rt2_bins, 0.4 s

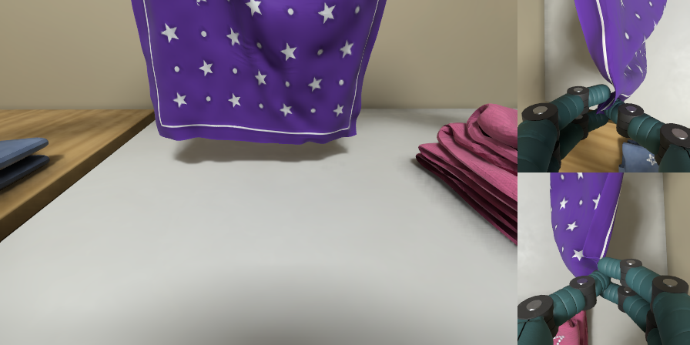R 505 -128 353, 29 27 -92, 96 -3 29, 0, tips 0 -3 144, 12 3 146, -12 2 146. L 508 121 352, 31 -17 -94, -95 -3 -31, 0, tips 0 8 144, 12 -3 147, -12 -2 146. Base. Head 0 31. Camera 192 0 179, 85 0 -52, 0 -100 0

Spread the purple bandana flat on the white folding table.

0 107 127 125 126 125 127 255 128 128 128 128 128 128 128 128 128 108 132 125 127 125 128 255 128 128 128 128 128 128 128 128 128 128 128 128 128 128
